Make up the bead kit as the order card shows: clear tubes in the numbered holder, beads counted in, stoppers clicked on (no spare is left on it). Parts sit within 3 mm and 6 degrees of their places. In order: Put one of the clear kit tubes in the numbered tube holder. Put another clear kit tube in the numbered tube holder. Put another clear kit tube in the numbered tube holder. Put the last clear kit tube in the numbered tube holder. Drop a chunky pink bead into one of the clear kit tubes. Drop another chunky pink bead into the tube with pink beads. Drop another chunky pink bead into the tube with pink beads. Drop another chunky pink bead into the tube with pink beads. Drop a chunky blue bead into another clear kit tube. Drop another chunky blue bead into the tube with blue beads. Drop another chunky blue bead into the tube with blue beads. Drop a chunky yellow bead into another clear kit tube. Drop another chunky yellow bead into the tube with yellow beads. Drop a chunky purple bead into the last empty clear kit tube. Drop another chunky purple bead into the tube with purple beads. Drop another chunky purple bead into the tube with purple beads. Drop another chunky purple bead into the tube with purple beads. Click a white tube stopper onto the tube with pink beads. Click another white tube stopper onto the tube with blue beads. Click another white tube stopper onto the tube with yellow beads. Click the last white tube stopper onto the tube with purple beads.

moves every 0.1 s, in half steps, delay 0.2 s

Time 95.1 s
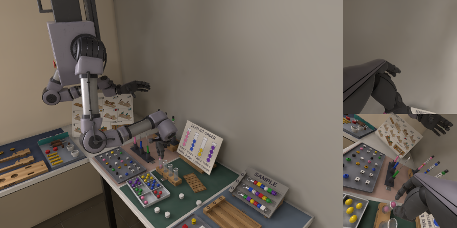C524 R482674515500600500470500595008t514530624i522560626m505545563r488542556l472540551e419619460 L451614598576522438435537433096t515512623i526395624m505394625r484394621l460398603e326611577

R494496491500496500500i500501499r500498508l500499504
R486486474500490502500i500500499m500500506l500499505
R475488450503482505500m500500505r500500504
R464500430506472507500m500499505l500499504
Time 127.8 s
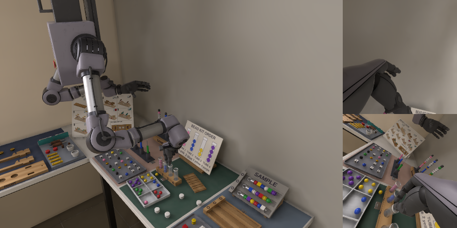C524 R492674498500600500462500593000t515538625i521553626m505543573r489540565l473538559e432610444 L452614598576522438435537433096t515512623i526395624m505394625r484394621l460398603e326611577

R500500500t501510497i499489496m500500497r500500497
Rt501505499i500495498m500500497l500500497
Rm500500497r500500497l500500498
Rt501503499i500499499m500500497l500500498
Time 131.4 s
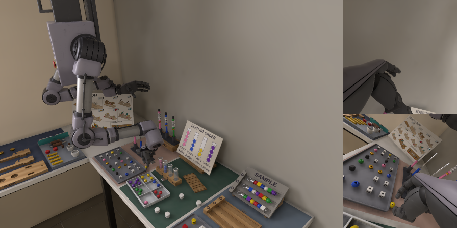C524 R461691521500600500457500590009t515530624i522563626m505543574r489540566l473537559e403621475 L451614598576522438435537433096t515512623i526395624m505394625r484394621l460398603e326611577

R498512500
R500524500
R500524502
R500518500
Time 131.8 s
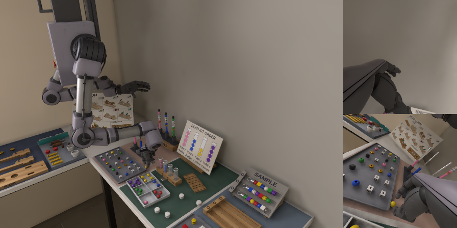C524 R461693521500600500457500590009t515530624i522563626m505543574r489540566l473537559e402621476 L451614598576522438435537433096t515512623i526395624m505394625r484394621l460398603e326611577

hold
hold
R500500500
hold
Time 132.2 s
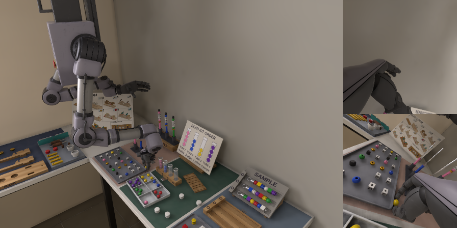C524 R461696521500600500457500590009t515530624i522563626m505543574r489540566l473537559e403622477 L451614598576522438435537433096t515512623i526395624m505394625r484394621l460398603e326611577

Rt500501500i500498500
Rt500504500i500495500
Ri500495500
Rt500504500i500494500
Rt500501500i500498499
Rt500504499i499494498m500500499r500500499l500500499
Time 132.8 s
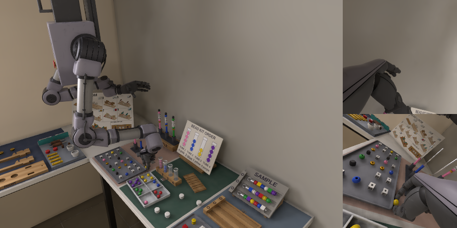C524 R461696521500600500457500590006t515532624i522561626m505543574r489540566l473537559e403622477 L451614598576522438435537433096t515512623i526395624m505394625r484394621l460398603e326611577

R500496500t501508497i499491496m500500497r500500497l500500497
R500476500i499492497
R502450498t501509497i499492497m500500497r500500497
R510428488t502509498m500500497r500500497l500500498
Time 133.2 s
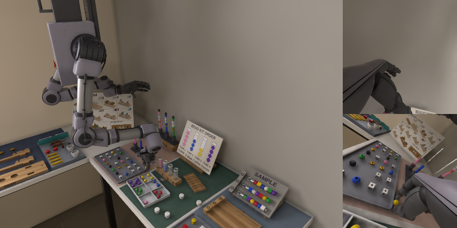C524 R461696521500600500457500590004t515532624i521558625m505543573r489540565l473537558e403622477 L451614598576522438435537433096t515512623i526395624m505394625r484394621l460398603e326611577

R523416474500502502500m500500497l500500498
R548428449500504502500m500500497r500500497l500500498
R570450425500504500500m500500497r500500497l500500498
R590466417500504500500
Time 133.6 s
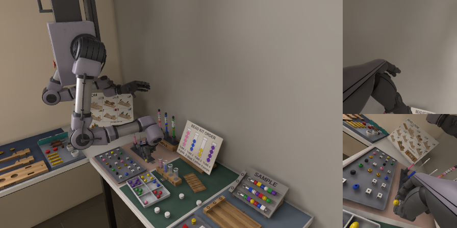C524 R464682519500600500458500591003t514533624i521558625m505543569r489540561l473537555e403620470 L451614598575522438435537434096t515512623i526395624m505394625r484394621l460398603e326611577

R594478426500506502500m500500497r500501497l500501498
R591492447
R577506469500502500500
R556510486m500501498r500501499l500501499
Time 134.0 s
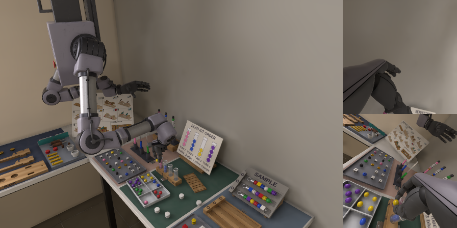C524 R481673503500600500461500592003t514533624i521558625m505544566r488541558l473538553e423612446 L451614598576522438435537433096t515512623i526395624m505394625r484394621l460398603e326611577

R535506492
R517502494
Rm500501499r500501499l500501499
hold
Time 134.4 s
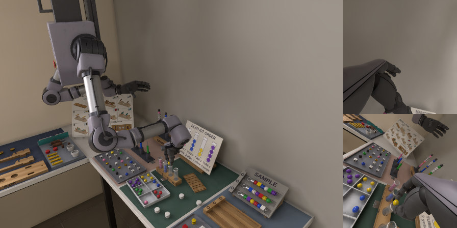C524 R494674499499600500462500592003t514533624i521558625m505544564r488542556l473539552e434611446 L451614598576522438435537433096t515512623i526395624m505394625r484394621l460398603e326611577

hold
hold
Rt502507498i499494498
Rt501502499i500498499
Rt500499500i500501500
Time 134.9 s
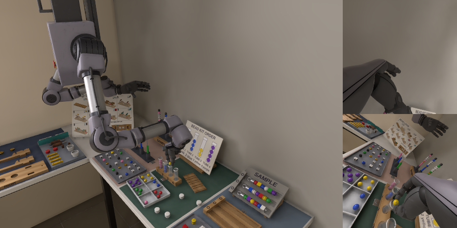C524 R495674498500600500462500592004t514533624i521558625m505545563r488543556l472540551e435611446 L451614598576522438435537433096t515512623i526395624m505394625r484394621l460398603e326611577

hold
Rt500499500i500501500
Rt500499500i500501500
Rt500498500i500502500
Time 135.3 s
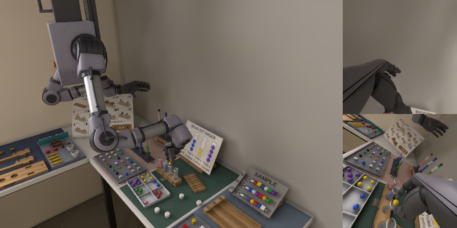C524 R495674498500600500462500592006t514531624i522560625m505545563r488543556l472540551e435611446 L451614598576522438435537433096t515512623i526395624m505394625r484394621l460398603e326611577

hold
R496500499500502500500i500502500m500499504r500499503l500499503
R479492490498508498500i500502500m500499506r500499505l500499504
R459486482495516497500t501500500r500499505l500499504
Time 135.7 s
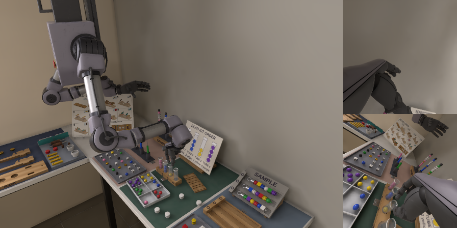C524 R494674499500600500462500592009t514530624i522562625m505545563r488543556l472540551e435611446 L451614598576522438435537433096t515512623i526395624m505394625r484394621l460398603e326611577

R439496474491524498500m500500506r500499505l500499505
R430512472489532498500m500500505r500499505
R433524474489536498500m500499505r500499504l500499504
R442528476489536496500r500499503
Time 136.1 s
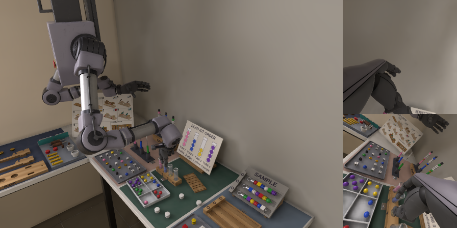C524 R487673495501600496472504596009t515530624i522563625m505544569r488542561l473539556e427606437 L451614598575522438435537434096t515512623i526395624m505394625r484394621l460398603e326611577

R444532477489536496500
R444532477489536496500
R449532481489532496500
R455532483489528496500
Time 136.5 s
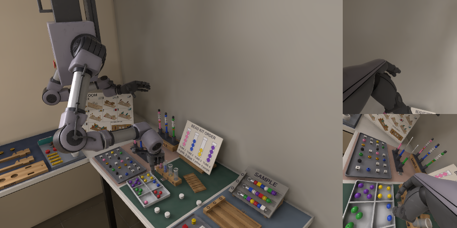C524 R472680488500599486503514599009t515529624i522563625m505543574r489540566l473538560e410602433 L451614598575522438435537434096t515512623i526395624m505394625r484394621l460398603e326611577

R469534488493520497500
R484536493496512499500
R496534501
R500526508
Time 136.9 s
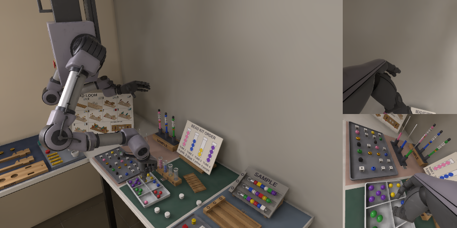C524 R464687485499598481521519596009t515529624i522563625m505543574r489540566l473538560e396602437 L451614598576522438435537433096t515512623i526395624m505394625r484394621l460398603e326611577

R500516510
R500506508
R499500506
R499500506
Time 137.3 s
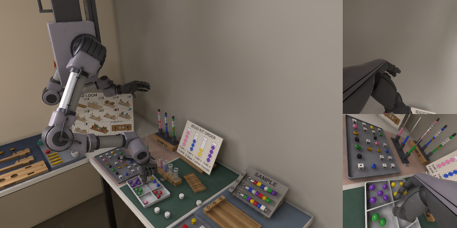C524 R463691486499598480522520595009t515529624i522563625m505543574r489540566l473538560e394605443 L451614598576522438435537433096t515512623i526395624m505394625r484394621l460398603e326611577

R500500508
R500500508
R500498508
R500496508
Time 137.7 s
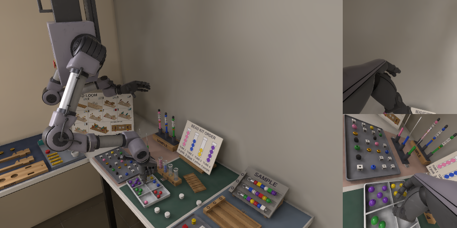C524 R463692488499598480522520595009t515529624i522563625m505543574r489540566l473538560e393607445 L451614598576522438435537433096t515512623i526395624m505394625r484394621l460398603e326611577

R501486504
R500476502502500500500
R500482502506498499500
R500496508510496500500
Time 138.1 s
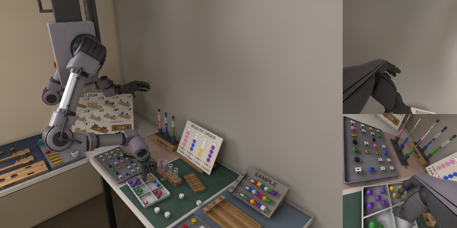C524 R463689489499598480522520596009t515529624i522563625m505543574r489540566l473538560e392607446 L451614598576522438435537433096t515512623i526395624m505394625r484394621l460398603e326611577

R500506516516492500500
R501510522523490501500
R500508520523490501500
R501506516518492500500
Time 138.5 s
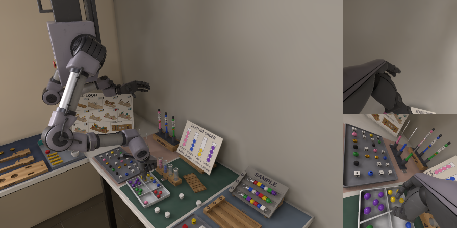C524 R463689492500599489518510598009t515529624i522563625m505543574r489540566l473538560e394605443 L451614598576522438435537433096t515512623i526395624m505394625r484394621l460398603e326611577

R500504508
hold
hold
hold
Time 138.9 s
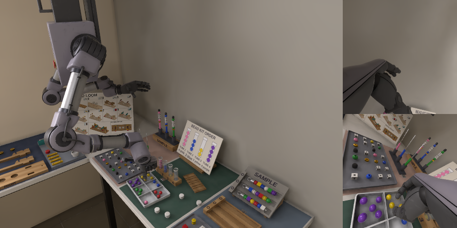C524 R463690495500600500513500599009t515529624i522563625m505543574r489540566l473538560e398605440 L451614598576522438435537433096t515512623i526395624m505394625r484394621l460398603e326611577

R500512498
R500524498
R498524500
R498518500
hold
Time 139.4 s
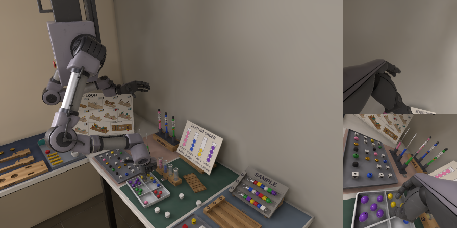C524 R463693495500600500513500599009t515529624i522563625m505543574r489540566l473538560e398606442 L451614598576522438435537433096t515512623i526395624m505394625r484394621l460398603e326611577

hold
hold
hold
Rt500503500i500497500
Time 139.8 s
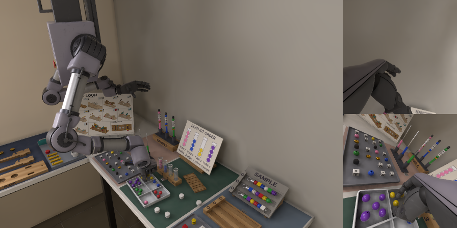C524 R463695495500600500513500599009t515529624i522563625m505543574r489540566l473538560e398607443 L451614598576522438435537433096t515512623i526395624m505394625r484394621l460398603e326611577

Rt500504500i500496500
Rt500504500i500496500
Rt500504500i500495500
Rt500501500i500498500
Rt501505499i500494498m500500499r500500499l500500499
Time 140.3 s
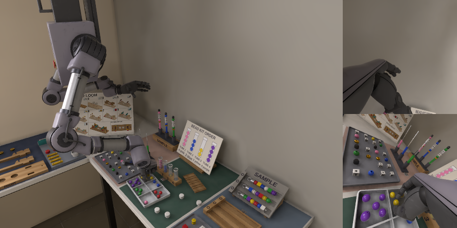C524 R463695495500600500513500599005t515532624i522560626m505543574r489540566l473538560e398607443 L451614598576522438435537433096t515512623i526395624m505394625r484394621l460398603e326611577

Rt501508497i499492496m500500497r500500497l500500497
hold
R502488500t501510497i499492497m500500497r500500497
R504464501t502509498m500500497r500500497l500500498
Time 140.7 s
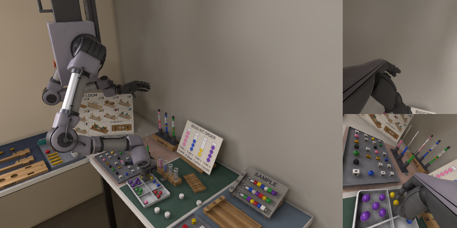C524 R463695495500600500513500599003t515533624i521559625m505543573r489540565l473538559e398607443 L451614598576522438435537433096t515512623i526395624m505394625r484394621l460398603e326611577

R521444502m500500497l500500498
R550432503i499491498m500500497r500500497l500500498
R577430506m500500497r500501497l500500498
R596434510
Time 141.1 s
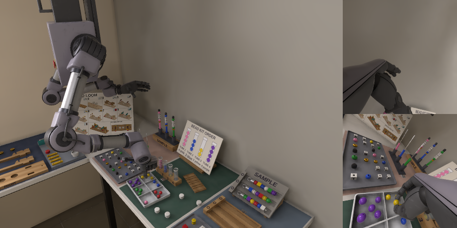C524 R464690495500600500513500599002t514534624i521559625m505543569r489540561l473538556e399604439 L451614598576522438435537433096t515512623i526395624m505394625r484394621l460398603e326611577

R598454509i499491497m500500497r500501498l500501498
R590478509
R569496505m500501498r500501498l500501498
R544502505
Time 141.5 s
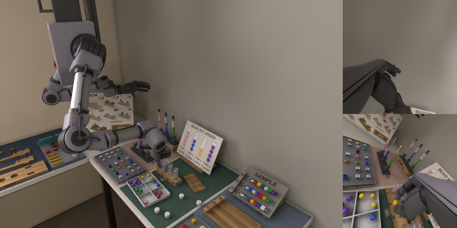C524 R483675497500600500513500599002t514534624i521559626m505543566r488541558l473538553e416604434 L452614598576522438435537433096t515512623i526395624m505394625r484394621l460398603e326611577

R523504503
R509504502m500501499r500501500l500501499
hold
hold
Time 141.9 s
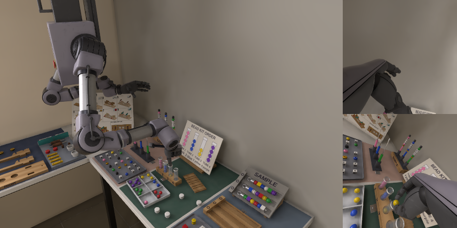C524 R494674498500600500513500599003t514534624i521558626m505544564r488542556l473539552e424607438 L451614598576522438435537433096t515512623i526395624m505394625r484394621l460398603e326611577

hold
Rt502504499i500496499
Rt499500500i500499500
Rt500499500i500501500
hold
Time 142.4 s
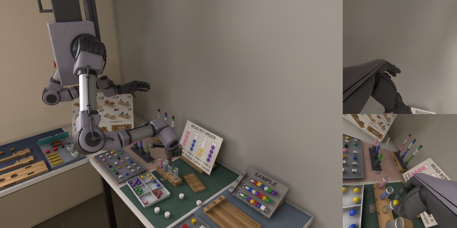C524 R495675498500600500513500599003t514534624i521559626m505545563r488543556l472540551e424607438 L451614598576522438435537433096t515512623i526395624m505394625r484394621l460398603e326611577

Rt500499500i500501500
Rt500499500i500501500
Rt500496500i500504500
Rt500497500
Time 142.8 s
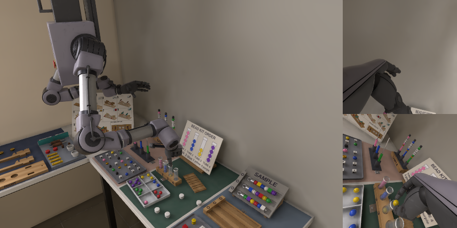C524 R495675498500600500513500599006t514532624i522560626m505545563r488543556l472540551e424607438 L451614598576522438435537433096t515512623i526395624m505394625r484394621l460398603e326611577

Rt501498500m500499504r500498503l500499503
Rt501500500m500500506r500499505l500499504
R491494498500498500500m500500506r500499505l500499504
R476486495500494500500m500500506r500499506l500499505
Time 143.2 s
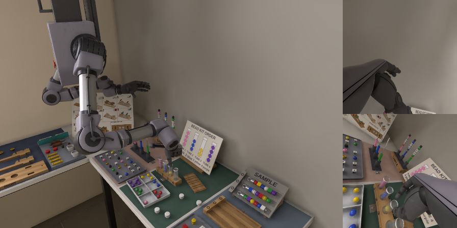C524 R494675498500600500513500599011t514529624i522564626m505545564r488543557l472539551e424607438 L451614598576522438435537433096t515512623i526395624m505394625r484394621l460398603e326611577

R453488490500490500500m500499505r500499505l500499504
R427502483500482502500m500499504r500499504l500499504
R408518481500476502500
R401532479502472500500m500500501
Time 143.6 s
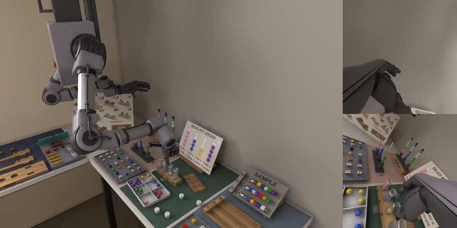C524 R489673497500600500509500600010t515529624i522564626m505544572r489541564l473538557e422604434 L452614598576522438435537433096t515512623i526395624m505394625r484394621l460398603e326611577

R397540480502468500500m500500501
R399544479500468500500
R408544481500470502500
R427540485500476502500
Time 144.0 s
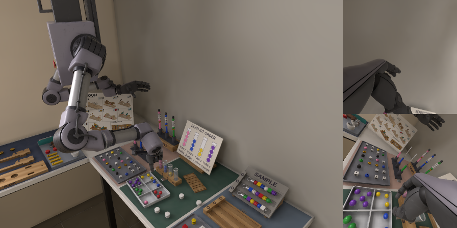C524 R469678492501600500489500599010t515529624i522564626m505544574r489540566l473537559e411599429 L451614598575522438435537434096t515512623i526395624m505394625r484394621l460398603e326611577

R453534490498484500500
R477530497
R492522500500498502500
hold
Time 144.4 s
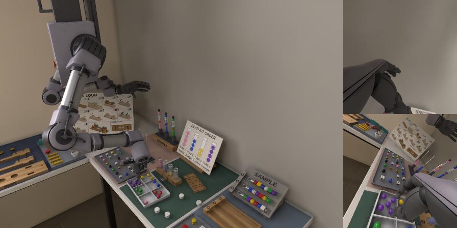C524 R453687489500600500471500596010t515529624i522564626m505544574r489540566l473537559e401600433 L451614598576522438435537433096t515512623i526395624m505394625r484394621l460398603e326611577

hold
hold
R500500500
R500506500
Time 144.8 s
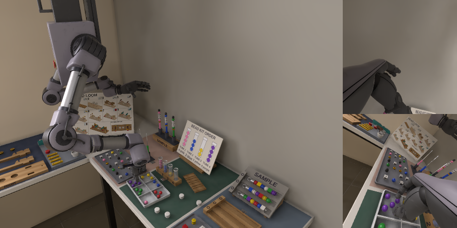C524 R452690489499600501470499596010t515529624i522564626m505544574r489540566l473537559e400601435 L451614598576522438435537433096t515512623i526395624m505394625r484394621l460398603e326611577

R500518498
R500524500
R500520500
R500512500
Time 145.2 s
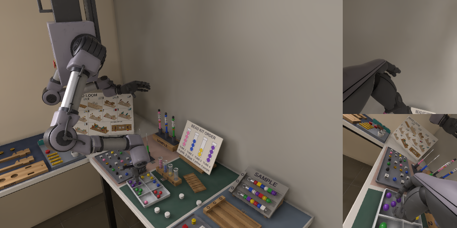C524 R452692489500600500470499596010t515529624i522564626m505544574r489540566l473537559e400602436 L451614598576522438435537433096t515512623i526395624m505394625r484394621l460398603e326611577

R500506500
hold
hold
hold
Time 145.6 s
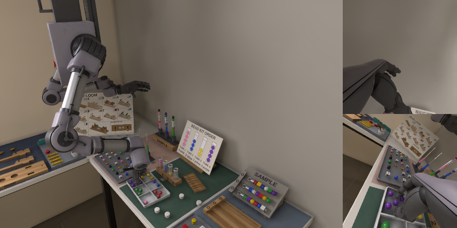C524 R452695489500600500471499596010t515529624i522564626m505544574r489540566l473537559e400604438 L451614598576522438435537433096t515512623i526395624m505394625r484394621l460398603e326611577

Rt500504500i499495499
Rt500505500i499493499
Rt500505500
Rt500505500i499495500
Rt501504499i500497499m500500499
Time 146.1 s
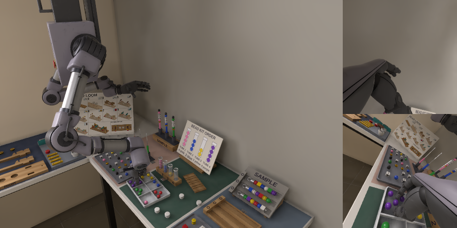C524 R452695489500600500471499596005t515532624i522560625m505544574r489540566l473537559e400604438 L451614598576522438435537433096t515512623i526395624m505394625r484394621l460398603e326611577

Rt501508497i499493497m500500497r500500497l500500498
R502488500t502508497i500492496
R506464499t501510497i499490497m500500497r500500497l500500497
R529448500t502509498m500500497r500500497
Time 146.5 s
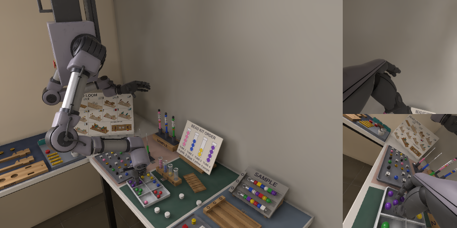C524 R452695489499600500471499596003t514533625i521559626m505544573r489540565l473537559e400604438 L451614598576522438435537433096t515512623i526395624m505394625r484394621l460398603e326611577

R564444500m500500497l500500498
R597446503500500498500m500500497r500500497l500500498
R613450502
R619454503m500500497r500501497l500500498
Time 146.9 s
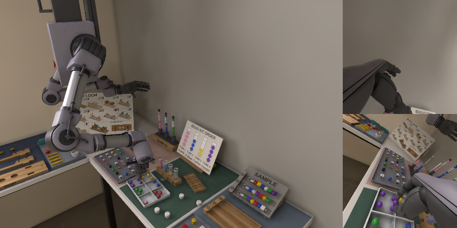C524 R458685489500600500471500596002t514534624i521558626m505544569r489540561l473537556e406600431 L451614598576522438435537433096t515512623i526395624m505394625r484394621l460398603e326611577

R623460502
R611474502m500500497r500501498l500501498
R597488503
R570500503m500501498r500501498l500501498
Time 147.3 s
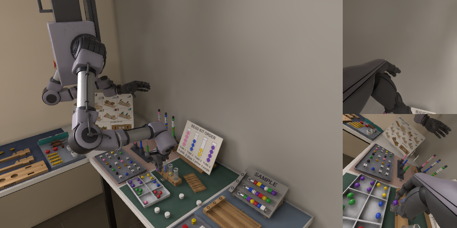C524 R483675490500600500470500596002t514534624i521558626m505544566r488541558l473537554e427601431 L452614598576522438435537433096t515512623i526395624m505394625r484394621l460398603e326611577

R547506500
R527506500
R510502500m500501499r500501500l500501499
hold
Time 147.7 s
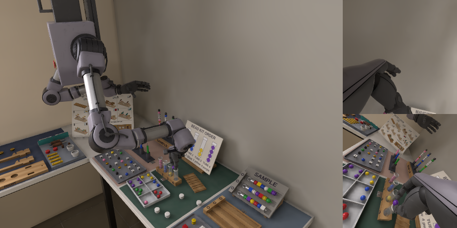C524 R500674490500600500471500596003t514534624i521558626m505545564r488542556l473539552e438605439 L452614598576522438435537433096t515512623i526395624m505394625r484394621l460398603e326611577

hold
Rt502505499i500496499
Rt499500500i500499500m500499501r500499500l500499500
Rt500499500i500501500
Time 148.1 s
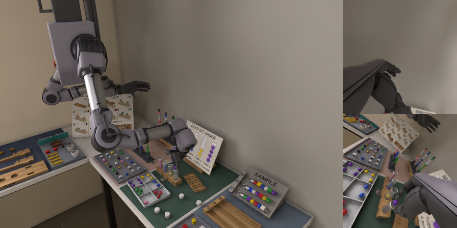C524 R501674490500600500470500596003t514534624i521558626m505545563r488543556l472539551e439606440 L451614598576522438435537433096t515512623i526395624m505394625r484394621l460398603e326611577

hold
Rt500499500i500501500
Rt500499500i500501500
Rt500496500i500504500
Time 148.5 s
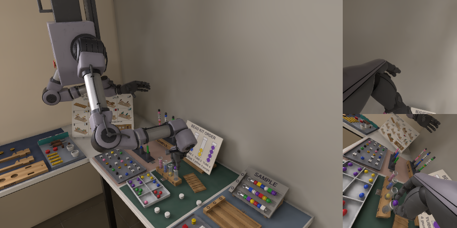C524 R501674490500600500470500596005t513532625i522560626m505545564r488542556l473539551e439606440 L451614598576522438435537433096t515512623i526395624m505394625r484394621l460398603e326611577

hold
Rt501498500m500499504r500499503l500499503
Rm500500506r500499505l500499506
Rt501501500m500500506r500499505
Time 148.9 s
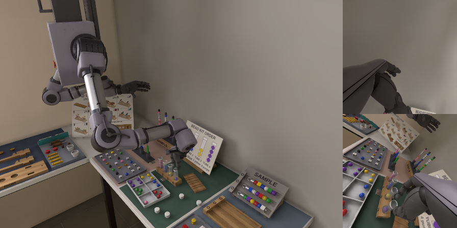C524 R501674490500600500470500596008t513530625i522562626m505544564r488542556l473539551e439606440 L451614598576522438435537433096t515512623i526395624m505394625r484394621l460398603e326611577

Rm500500506r500499506l500500505
R488496503m500499505r500499505l500500503
R469486509502502502500r500499504
R442486515505508503500l500500501
